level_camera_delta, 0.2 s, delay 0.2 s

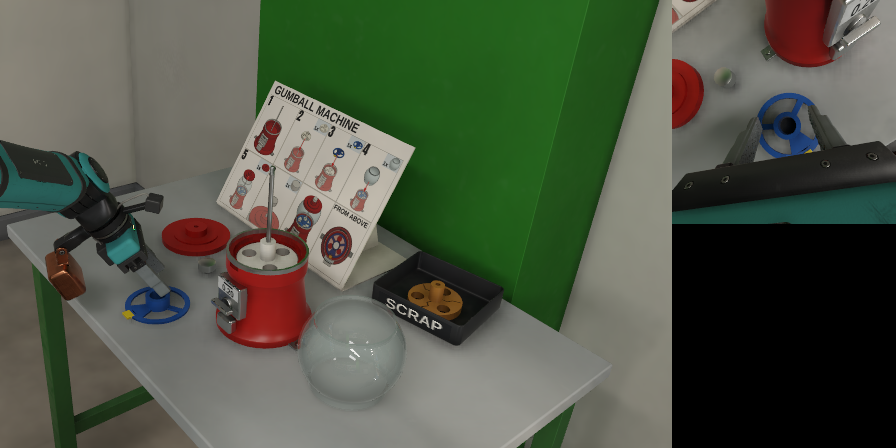R -240 716 1056, 52 83 18, 33 0 -94, 62. Camera 776, 5 48 87, 100 -9 0

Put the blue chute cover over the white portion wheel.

R498508500500500501500
